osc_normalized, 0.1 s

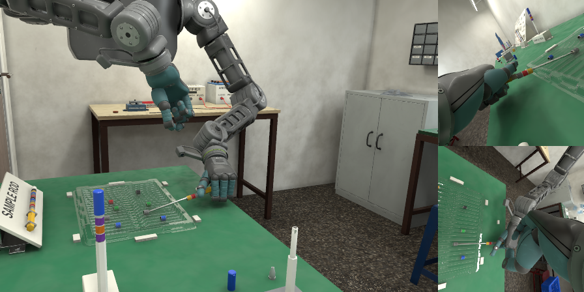R 541 8 175, 37 18 -91, -78 59 -20, 12, tips 17 28 106, 17 66 107, 6 44 74, -10 40 66. L 553 98 -13, 40 -12 -91, -90 13 -42, 0, tips 64 -96 80, 23 -47 56, 5 -45 53, -12 -43 47. Base. Camera 1255 -224 328, -88 40 -23, 41 91 3

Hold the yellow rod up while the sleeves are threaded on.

[0.000, 0.000, 0.000, 0.000, 0.000, 0.000, 0.75, 0.000, 0.000, 0.000, 0.000, 0.000, 0.000, 0.000, 0.000, 0.000, 0.000, 0.000, 0.000, -0.006, -0.016, 0.000, 0.000, 0.000, 0.000, 1.00, 0.000, 0.000, 0.000, 0.000, 0.000, 0.000, 0.000, 0.000, 0.000, 0.000, 0.000, 0.000, 0.000, 0.000, 0.000]
